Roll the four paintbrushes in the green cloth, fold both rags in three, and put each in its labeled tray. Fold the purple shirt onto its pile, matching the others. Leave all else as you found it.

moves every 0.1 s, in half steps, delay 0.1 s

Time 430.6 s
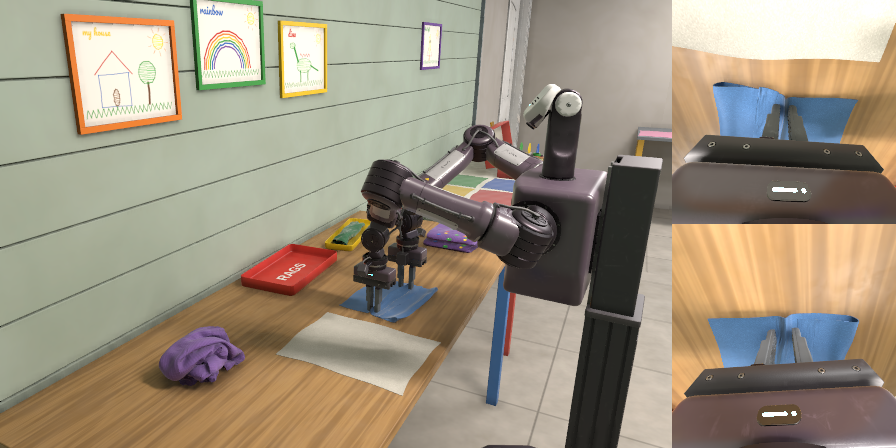C518 R554676639501600499585499448022e610569670 L527676599500600500414501552011e527569534

hold
R500504502500500502497 L500506500502500502497
hold
R500506500502500500497
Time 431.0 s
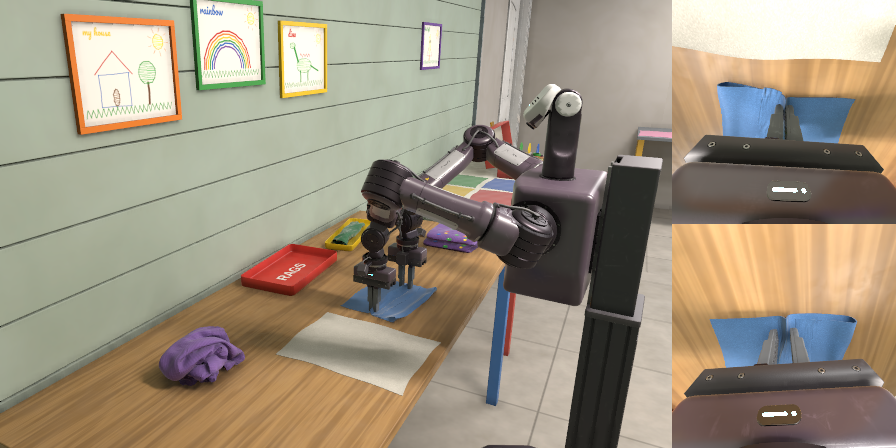C518 R554676639501600499585499448017e611569670 L527676599500600500415500552002e527569534

hold
R500504500500500502497
hold
R500506502500500502497
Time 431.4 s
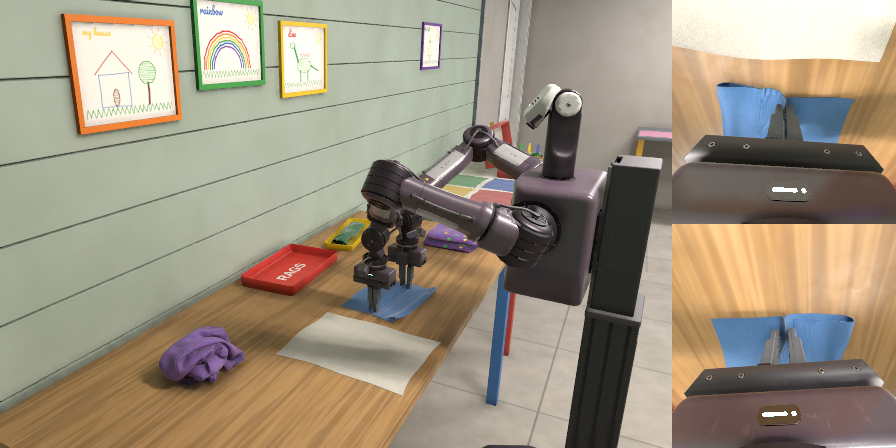C518 R554676639501600500586499448011e610569670 L527676599500600500415500552002e527569534

hold
R500504500500500500497
hold
hold
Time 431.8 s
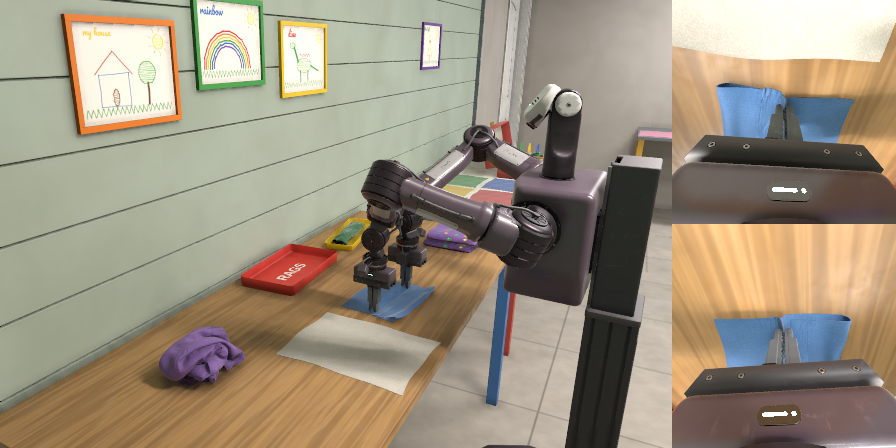C518 R554676639501600499586499448002e611569670 L527676599500600500415500552002e527569534

R502506500
hold
R500504500
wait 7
R504490500502502502500 L504492496
R508474498 L510476494500502500500
R512456492500504502500 L516458491
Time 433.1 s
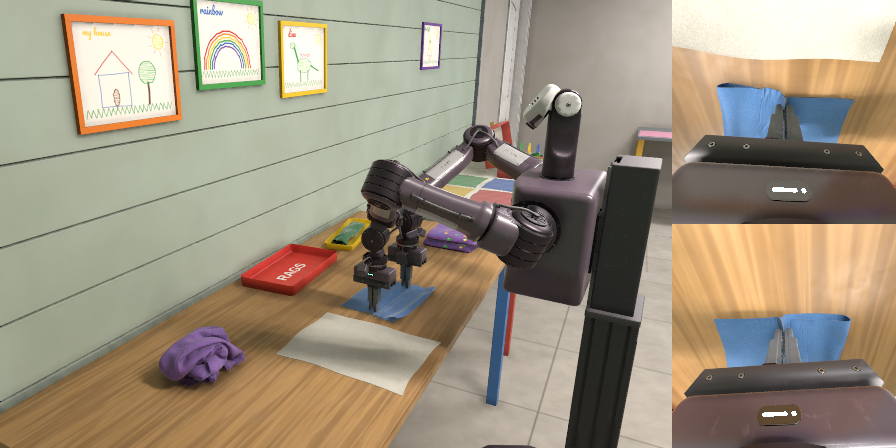C518 R554676639501600500585499448002e611569670 L527676599500600500415500552002e527569534

R518444489500506502500 L520446487502504502500
R522442487502502504500 L525444485
R521444485504500504500 L527446483502500504500
R523448485504498506500e524468497 L527448483504498506500e511470476
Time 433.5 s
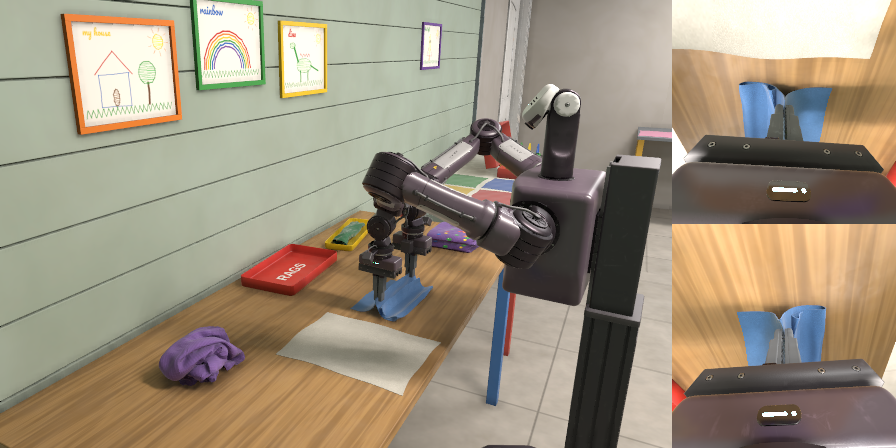C518 R557665637498600501584502446002e617564671 L531665597499600501416499554002e529563529

R523450485504496506500 L527450483504498506500e513470476
R522446487504496508500 L525450485504496506500
R514444491506498508500 L520446487504496508500
R502442498506498508500 L508442494504498510500
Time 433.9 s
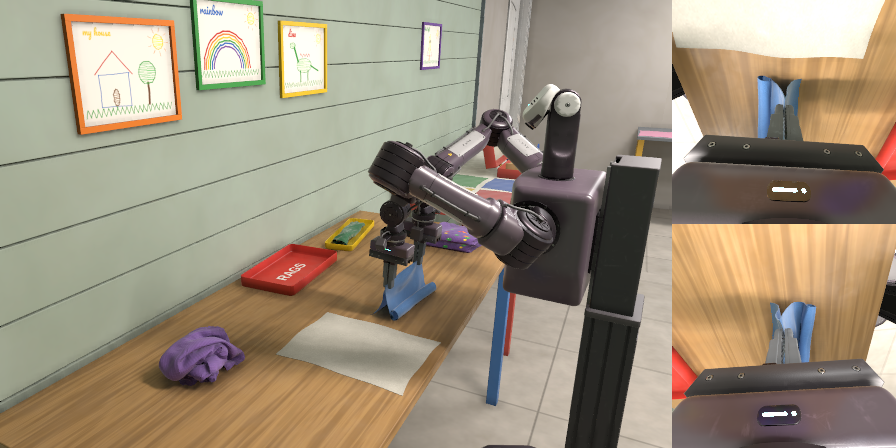C518 R562653634493600504585508448002e624557671 L536654593495600504415493552002e531557522

R492442504506498508500 L498442502504498510500
R484444509506498510500 L488442506506498510500
R480444513506498510500e518476489 L482442511506498510500e518474489
R478444513506498510500e516476487 L480444513506498510500e520474495
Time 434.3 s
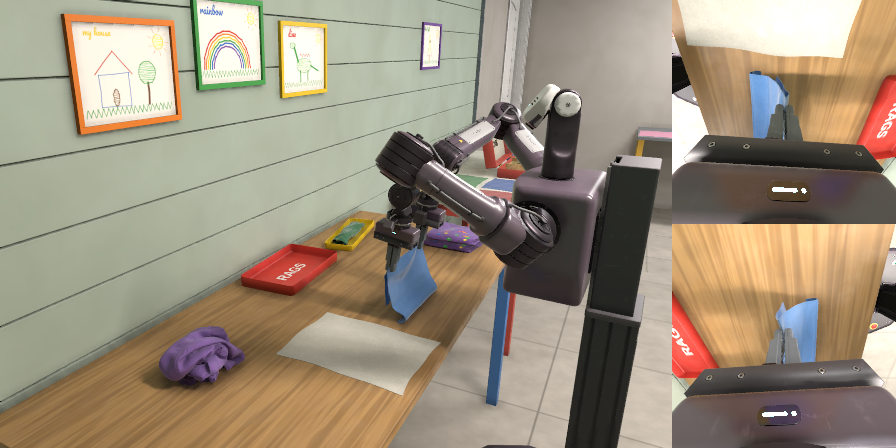C518 R560641635486599509585516450002e628552670 L536642593487599508415485550002e534552517

R479446515506498510500e512480490 L480444513506498512500
R475446515506498512500e510484492 L479444515506498512500
R473448517506498512500e510484492 L475446515506498512500e522474499
R475452515506500512500e508484490 L475452515506498512500e528468499
